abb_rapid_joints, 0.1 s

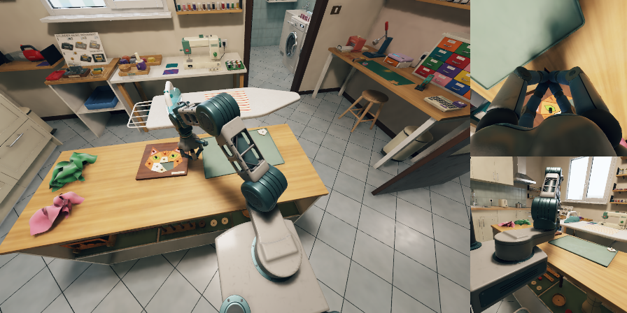R joints -2 -32 38 88 1 54 -69, 590 254 77, 0 -1 -100, -22 98 -1, 7, tips 0 -12 157, 13 0 157, 0 13 157, -13 0 157. Torso joints 566. Base. Camera 14 147 751, 61 -13 -78, -21 -98 0
MoveAbsJ [-2.1,-32.4,38.3,88.3,0.6,53.8,-68.5], vmax, fine, tool0;
g_MoveTo 6.6;
Set_thumb [0.0,-12.4,156.6];
Set_index [12.6,0.0,156.9];
Set_middle [0.0,13.2,156.8];
Set_ring [-13.0,0.0,156.9];
Set_torso [565.6];
Set_base [0.0,0.0,0.0];

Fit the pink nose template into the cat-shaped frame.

MoveAbsJ [-8.6,-29.9,46.4,73.9,0.2,59.7,-77.8], vmax, fine, tool0;
g_MoveTo 0.0;
Set_thumb [0.0,-4.4,152.4];
Set_index [-1.5,0.0,149.2];
Set_middle [0.0,-0.8,149.3];
Set_ring [1.1,0.0,149.1];
Set_base [0.1,0.0,0.0];
